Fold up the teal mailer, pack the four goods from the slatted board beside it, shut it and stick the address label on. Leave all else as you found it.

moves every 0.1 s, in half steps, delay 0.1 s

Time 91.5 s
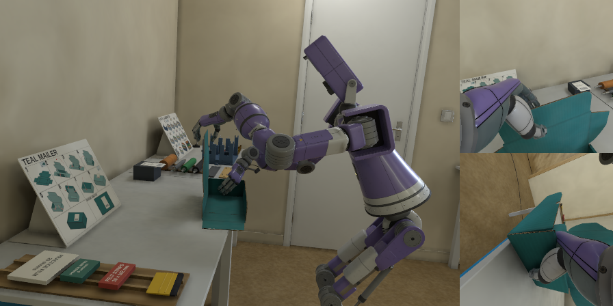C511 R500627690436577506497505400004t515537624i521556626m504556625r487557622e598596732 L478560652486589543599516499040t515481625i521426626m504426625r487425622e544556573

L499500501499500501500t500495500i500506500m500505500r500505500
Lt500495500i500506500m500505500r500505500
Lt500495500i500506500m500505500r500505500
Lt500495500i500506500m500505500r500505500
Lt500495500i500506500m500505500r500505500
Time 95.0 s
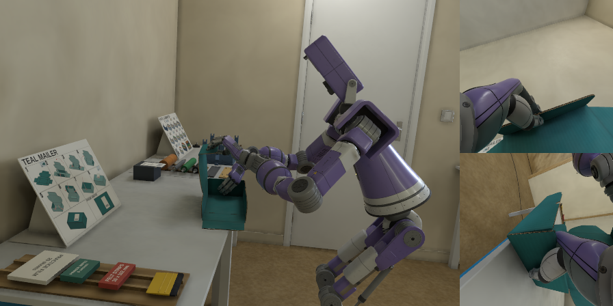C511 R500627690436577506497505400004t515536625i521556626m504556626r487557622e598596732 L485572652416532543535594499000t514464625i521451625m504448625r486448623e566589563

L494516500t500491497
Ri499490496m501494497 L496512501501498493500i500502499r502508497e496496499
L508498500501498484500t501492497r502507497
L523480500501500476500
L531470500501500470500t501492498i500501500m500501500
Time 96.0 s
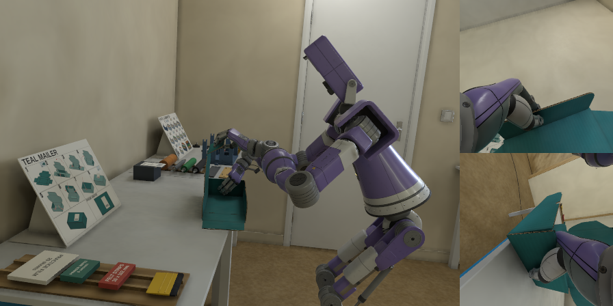C511 R500627690436577506497505400004t515536625i521556625m504556625r487556622e598596732 L492566651423548543553585500000t515464625i521450626m504448625r487449622e563584560

R501512504t500507498i499495498m500498499 L499500501t500497499i500502499r501502499
R501510504t500499500i500499500m500499500r500499500 L500500500t501500500i501500500r500500501
R500506503500500500500i500501500m500501500r500501500 Lt500501500i500499500m500499500r500499500
R503500503499498496500t500499500i500501500m500502500r500502500 L504498496t500501500i500497501m500498500r500498500
R503482503496496485500t500498500i500502500m500502500r500503500 L520488477t500502500i500496501m500497500r500497500
R504462501493496470500t500497500i500503500m500503500r500503500 L535480453499498499500t500502500i500495501m500496500r500497500e518478450
R504450499491496463500t500493499i500508499m500508499r500508500 L542484432499492496500t500507499i500486499m500491500r501493498e528476440
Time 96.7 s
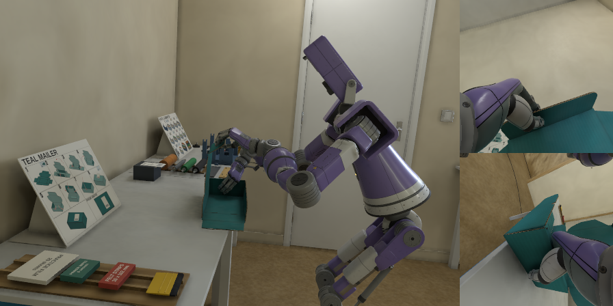C511 R500625690442582503499503400010t515533625i521559626m504559626r487559622e596595732 L495564648423548543553585500005t515467625i521448626m504445624r487447623e564583558

R504450499492496462500t500489499i500513499m500513499r500510499 L539498420498482493500t500511499i500478498m500486500r501488499e535482444
R503454497495498462500t500488500i500513500m500513500r500510500 L531512416498474490500t500515500i500477498m500484501r500484500e535490456
R501452496499498460500r500509500 L524520412498468487500t500517500i500481499m500482501r500483500e533492463
R500458494502500460500t500496500r500506500 L514528414498470482500t500517500i500485501m500482501r500481500e529488464
R498456493507502462500 L509532416495476476500t500517500i500486501m500482500r500480500e525476463
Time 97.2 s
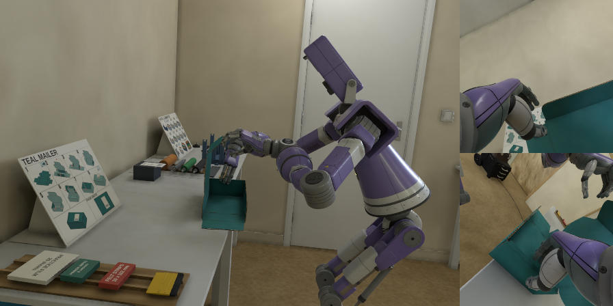C511 R503612689474597498501498400039t515520625i521574625m504574625r487573622e582584731 L503566626421555527559580510049t515485625i521420625m504423625r487426622e572579545

R503464483508504463500 L502534435494486469500t500517500i500485501m500483500r500481500e518468462
R507466467509508467500 L496532446495494465500t500517499i500484500m500483500r500484499
R518484436511512480500 L492530456497500463500t500513498i500489499m500486500r500487500
R526508413510514493500 L491530458495502462500i500492498r500491500
R522550432506510500500 L491528461497502463500r500493500
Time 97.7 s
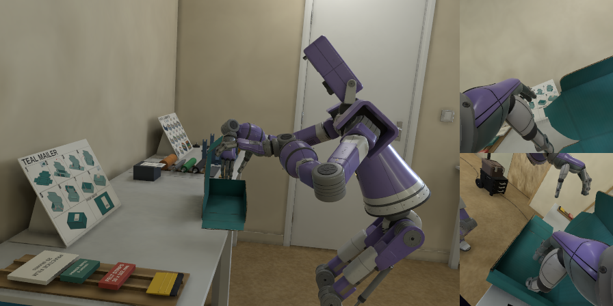C511 R506605679500600506494506400039t515519624i521574625m504574625r487575622e570575723 L503575610439577518579560512096t515511623i521398625m504396626r487398622e577570535

R512586464 L491530463497502463500
R506604489500502500500 L492532465495504465500
R501598499 L494534466494508466500
R500574503 L500538469493516468500
R500548503 L505542474490522470500
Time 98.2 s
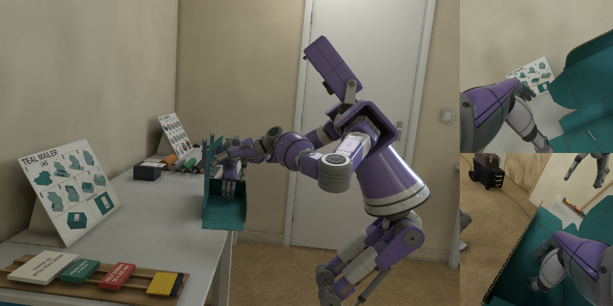C511 R508627672501600508491508401040t515519624i521574625m504575625r487575622e574585718 L502585601467593515595532505096t515512623i521394624m504394626r487393622e579562530

R500526503 L510542484488526480500
L510542490487530485500
Ri499503501m499502501 L510542493489530486500
Ri499504502m499503501 L513542493489532486500
Ri499505502 L513544493487532487500
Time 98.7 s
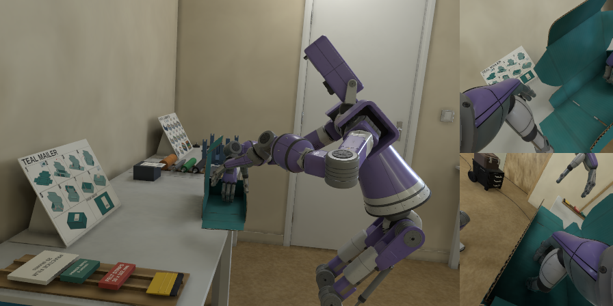C511 R508629671500600505491505401037t515519624i521571624m504572625r487575622e575586717 L506596597487599510596515478096t515512623i521394624m504394626r487393622e582558527

Ri499506502m500504501 L511548494487532487500
L507560496487532487500
Ri499507502 L499574496489530489500e489512509
Ri499508501m500503501 L484588496491518492500
L473592499
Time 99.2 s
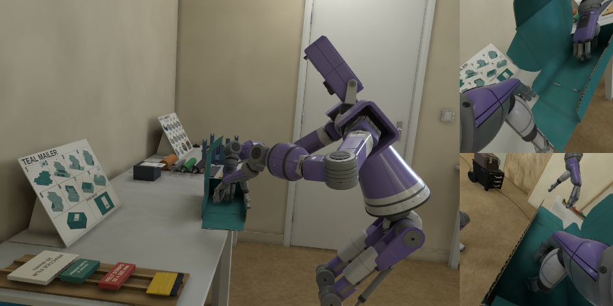C511 R508628672500600505491505401038t515519624i521571625m504574625r487575622e575586718 L509611595499600501587501451096t515512623i521394624m504394626r487393622e582559527

Ri499509501 L480562500499502499500
Ri499509502 L492524500
Rm500502502
Ri499510502
hold
Ri499511501
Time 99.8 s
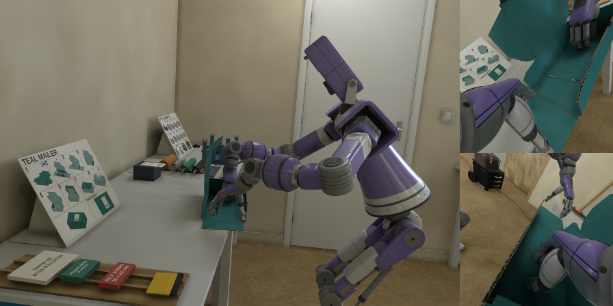C511 R508628672500600505491505401039t515519624i521572625m504575625r487575622e575586718 L506622595500600500586500449096t515512623i521394624m504394626r487393622e580564530

L496500499
Ri499512501 L493500499
hold
hold
Ri499513501
Rm500501501
hold
Ri499514501
hold
Rm500500501
Ri498515501
hold
hold
Rm500499501
Ri499515501
hold
Ri499516501
Rm500498501
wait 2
Ri500516501
Rm499498501
Ri500517501
hold
Rm500498501
hold
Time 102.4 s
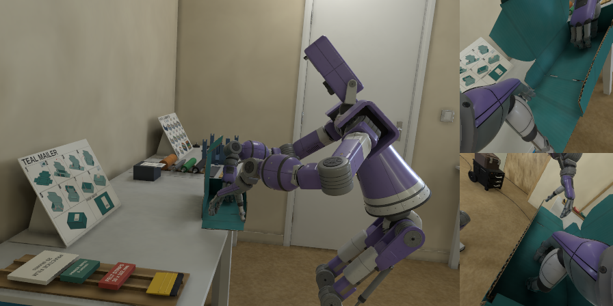C511 R508628672499600505491505401040t515519624i521574626m504575626r487575622e575586718 L505621594500600500586500449096t515512623i521394624m504394626r487393622e579564531

Ri500517501
Rm500497501
hold
Rm499497500
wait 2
Rm500499500
Rm501500500 Le509522506
Rm501502500 Le514542511
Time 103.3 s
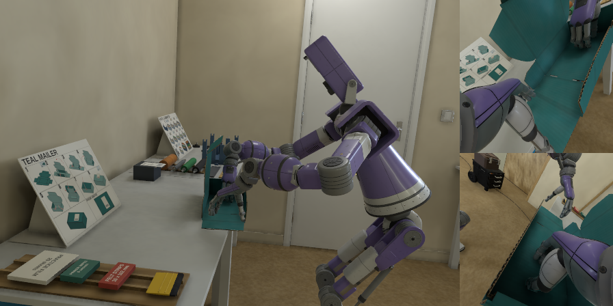C511 R508628672500600505491505401039t515519624i521576626m503572626r487575622e575586718 L505621594500600500586500449096t515512623i521394624m504394626r487393622e579564531

Ri500514501 Le517552514
Le516554518
Le517558525
L497502500e517560531
Ri500513500 Le517562537
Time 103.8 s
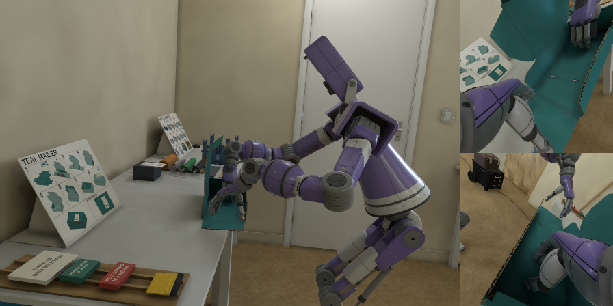C511 R508628672500600505491505401040t515519624i521576626m504574626r487575622e575586718 L505621594500600500586500449096t515512623i521394624m504394626r487393622e584577535

Le516564544
Le513564552
Rm500501500 Le511564558
Le509562565
Ri500512501 Le507558573
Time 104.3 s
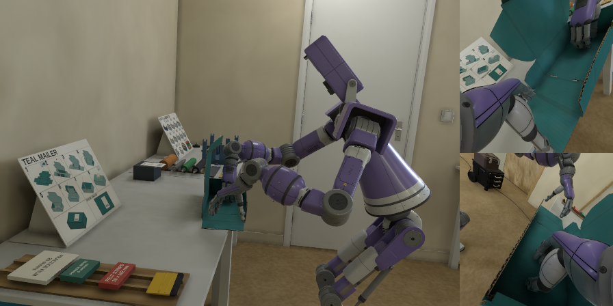C511 R508628672500600505491505401040t515519624i521575625m504574625r487575622e575586718 L505621594500600500586500449096t515512623i521394624m504394626r487393622e588594547

Le504548573
L497502500e502528547
Ri499511501 Le500512520
hold
Ri499511502
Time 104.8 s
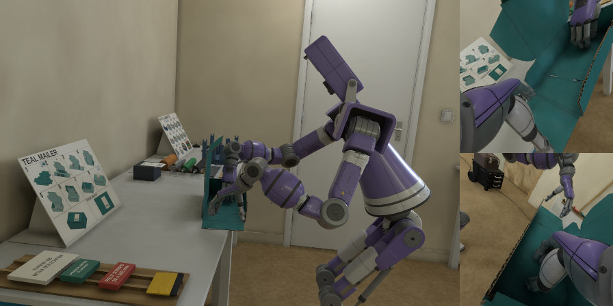C511 R508628672500600505491505401040t515519624i521575625m504574625r487575622e575586718 L505621594500600500586500449096t515512623i521394624m504394626r487393622e589604561

Rm499502500
hold
Ri500511501m500500499
Rm501499500
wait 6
Ri500511500
hold
hold
Ri499510501 L467516502
L435528504500502500500
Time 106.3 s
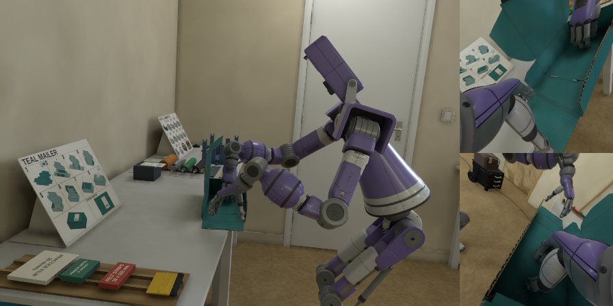C511 R508628672500600505491505401040t515519624i521575625m504574625r487575622e575586718 L505621594500600500586500449096t515512623i521394624m504394626r487393622e589604561

Rm499500500 L414524503
L412510504500502500500
L428502514500514500500
Ri500509502 L452500523501526501500
L478500529501534501500
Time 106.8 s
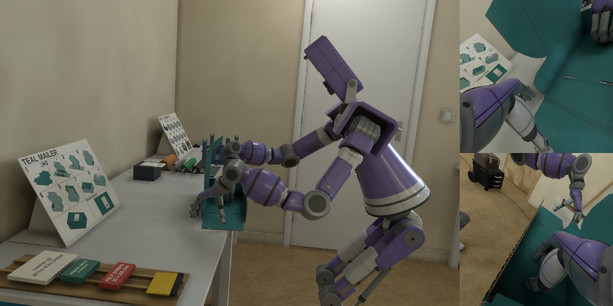C511 R508628672500600505491505401040t515519624i521575625m504574625r487575622e575586718 L487625596501600500583499445096t515512623i521394624m504394626r487393622e574598567

L502502530499534501500
Rm501500500 L538502524499522501500
L570502517
L582504524
L575502537501500499500
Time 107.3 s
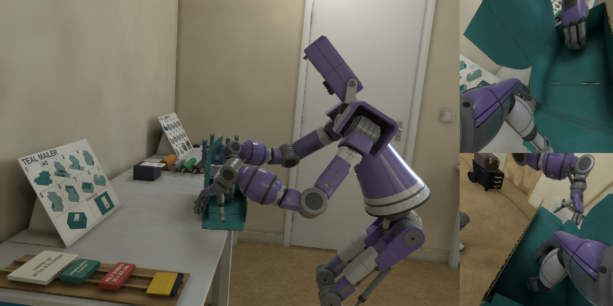C511 R508628672500600505491505401040t515519624i521574625m504574625r487575622e575586718 L492625603499600500569500428096t515512623i521394624m504394626r487393622e575598566

L563502559
L545502574e520524531
L519502583e499518547
L497502586i501500500
L467502580
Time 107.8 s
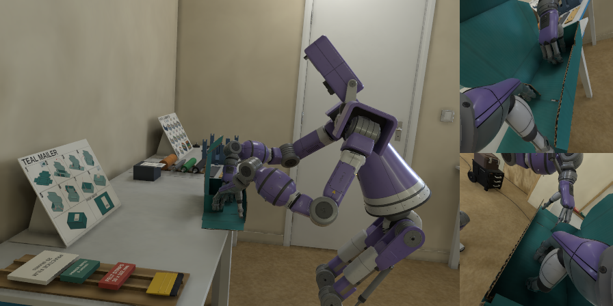C511 R508628672500600505491505401040t515519624i521574626m504574625r487575622e575586718 L507625618500600500570500428096t515512623i520395624m504394626r487393622e583605570

L450502566
L462502539m501498499
hold
hold
Lr500498499
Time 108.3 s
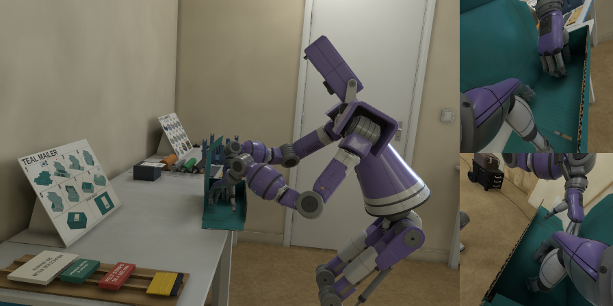C511 R508628672500600505491505401040t515519624i521574626m504574625r487575622e575586718 L500625632500600500569500428096t515512623i521394624m504393625r488395622e575603580

Ri500510501
hold
Lr499498499
Lr499497499
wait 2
L524500476497500497500
Ri499510500 L550498451496500496500
L556500431494500494500m499501500
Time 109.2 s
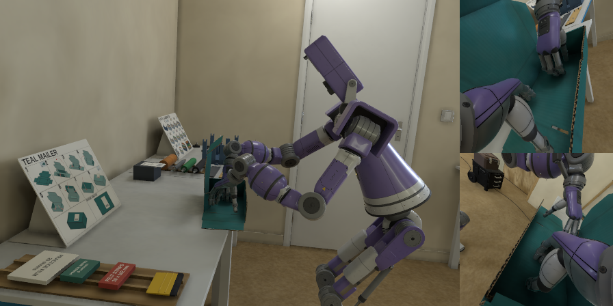C511 R508628672500600505491505401040t515519624i521575625m504574625r487575622e575586718 L504625628501600499569499428096t515512623i521394624m505393625r487392621e577604579

Ri499509501 L543498424494500492500r500501501
L531498416494500492500
L523498413493502493500
L517498413491504492500e516486452
Rm499501501 L519498415491506492500e516484455
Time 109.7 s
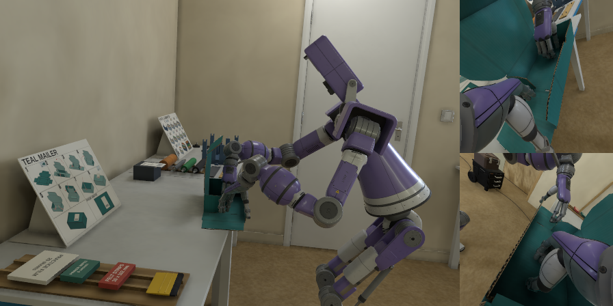C511 R508628672500600505491505401040t515519624i521575625m504574625r487575622e575586718 L514624607505600494569492428096t515512623i521394624m504394625r487393622e586604564

Ri500509502 L530498423493506490500
L544498437494506494500
L565500462
Rm500501500 L580502486
L586502497500500497500e575506481
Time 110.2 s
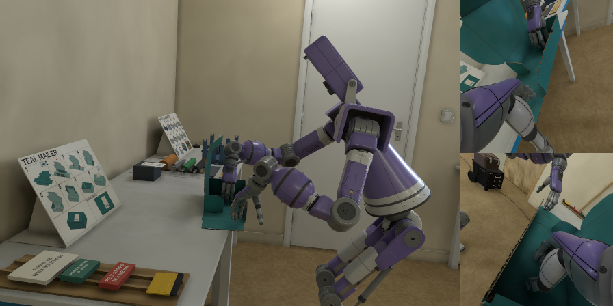C511 R508628672500600505491505401040t515519624i521574625m504574625r487575622e575586718 L526623591509599489565485425096t515512623i521394624m504394625r487393622e595601552

L583502503e572506489
L564502529e547510504
L532502553e506516520
L487502557e464514529
L447502543e435508532
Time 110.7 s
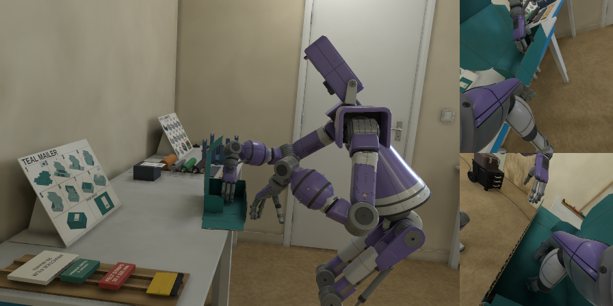C511 R508628672500600505491505401040t515519624i521574625m504575625r487575622e575586718 L543623598510599489565485425096t515512623i521394624m504394625r487393622e609603550

L423502534e423502534
L417502534e421500538
L423498548r500500499e424500546
L436496560m500499500
L457496576
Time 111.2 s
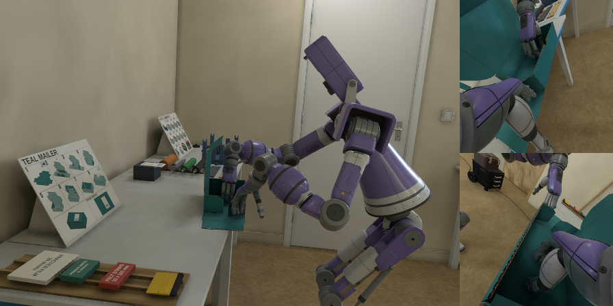C511 R508628672500600505491505401040t515519624i521574625m504575625r487575622e575586718 L524623609511599488565484425096t515512623i521394624m504395625r487393622e591604560

L481496582
L507496585
L525498577
L522500546i500498499
L509502517
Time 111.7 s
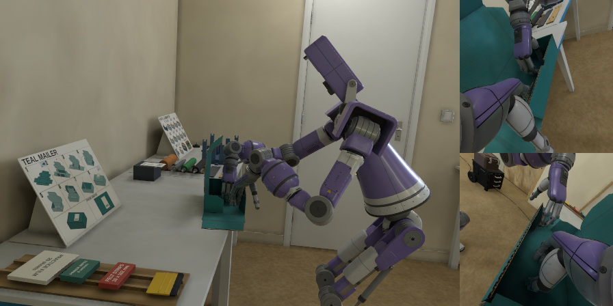C511 R508628672500600505491505401040t515519624i521574626m504575625r487575622e575586718 L524621629510599489565485425096t515512623i521395624m504394625r487393621e582606574

Ri500509501
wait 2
Li501502500
Li501503501
Li500505502
Li500507503
Rm500499500
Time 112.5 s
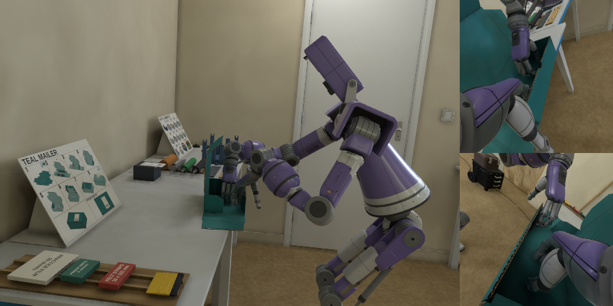C511 R508628672500600505491505401040t515519624i521574625m504575625r487575622e575586718 L525622630510599489565485425096t515512623i521396624m504394625r487393621e582606575

Li500505501
hold
hold
hold
Li500501500
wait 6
L474504472t500493501i500502501m500503500r500503500
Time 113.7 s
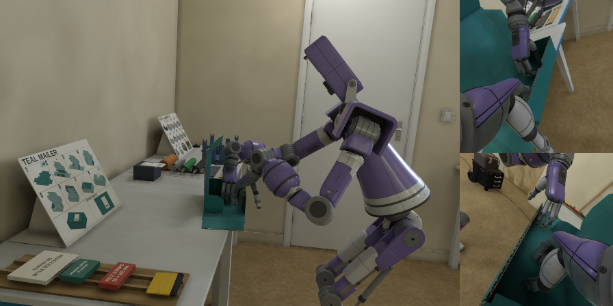C511 R508628672500600505491505401040t515519624i521574625m504574625r487575622e575586718 L525622630510599489565485425096t515512623i521404626m504394625r487393621e582606575

L453504443500502500500t500487501i500499500m500508500r500509500
L461504420500504500500t500484501i500497499m500513500r500513500
L482506410500504500500t500488500i500495499m500513500r500513500
Ri499509501 L504506407500506500500m500511500r500506500e533492446
L521506409501510501500t500489500i500508500m500502500r500503500
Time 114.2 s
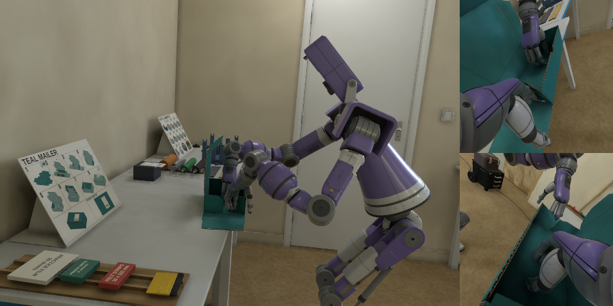C511 R508628672500600505491505401040t515519624i521575625m504574625r487575622e575586718 L518622615510599489563485424077t515496624i521401626m504407625r487407621e582603566

L544504415503512503500t500499500i500502500m500501500r500503500
L563504419507516504500i500505499m500502500r500504500
L568512424514518508500i500507499
Rm501501500 L566524433521520512500t500489500i500505501m500503500r500500501e614496460
L560532438526522514500t501475497i500510501m500507499r500500501e609500480
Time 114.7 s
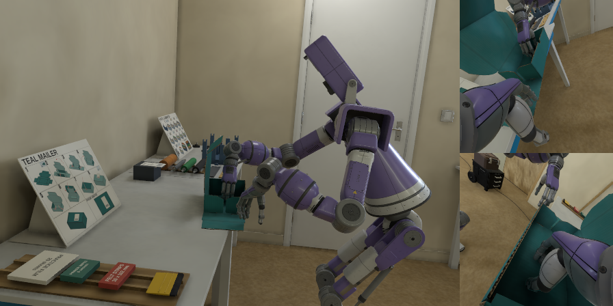C511 R508628672500600505491505401040t515519624i521574625m504574625r487575622e575586718 L530624593504600494554493416067t515492624i521409625m504412625r487412621e602601549

L553538443528520514500t500503500i500503500m500500501e595500495
L537550447528516514500m500498500r500501500e571504508
L516560455530514515500
Rm499500500 L494576463533510515500m500499500
L478584471531506514500
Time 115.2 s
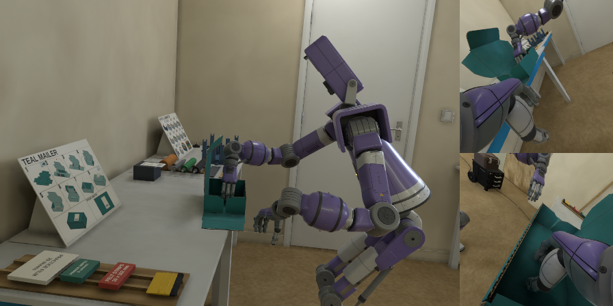C511 R508628672500600505491505401040t515519624i521575625m505575625r487575622e575586718 L541634579491597521538523410063t515491624i521414626m504413625r487413622e624602548

Ri500509501 L471588475531504514500
L471584478530504512500
L480554486518502507500
L491520494
hold
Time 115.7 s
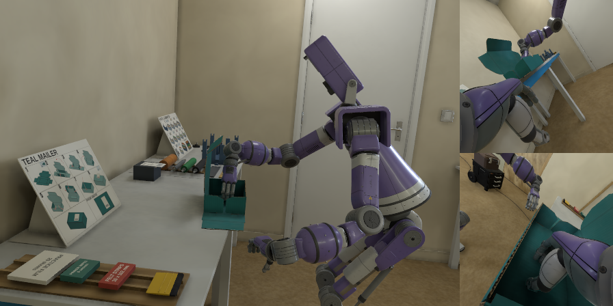C511 R508628672500600505491505401040t515519624i521574625m504574625r487575622e575586718 L535653574482586547531550419064t515493624i521414626m504413625r487413622e613606554

Rm501500500
L496502504500500500500
L480500517500504500500
Ri500508502 L462498533500510500500
L451496539500512500500
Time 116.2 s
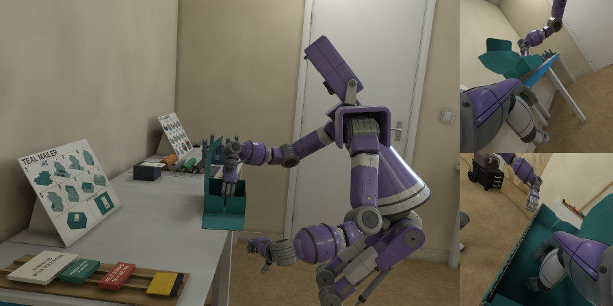C511 R508628672500600505491505401040t515519624i521575625m505575625r487575622e575586718 L534654575483586547530550419064t515493624i521414626m504413625r487413622e612606555

Rm499500500 L451492539500514500500
L462478527499516501500
Ri500509501 L473460513497520506500
L480448503497522509500
L484442499497522509500
